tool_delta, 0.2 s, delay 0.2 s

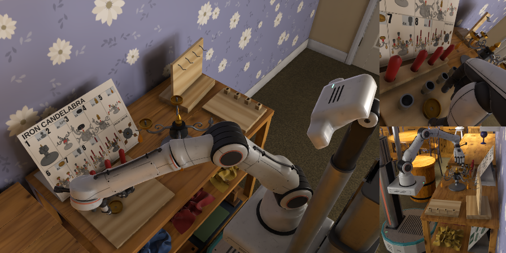R -259 1089 682, 1 100 1, 27 -1 96, 43, tips 21 22 177, 21 111 178, 9 61 105, -14 57 94, -30 56 85. Base. Camera 1154, 1 72 69, 100 -1 0

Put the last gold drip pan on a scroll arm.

R499498514500500500501t500500500i500500500m500500500r500500500l500500499
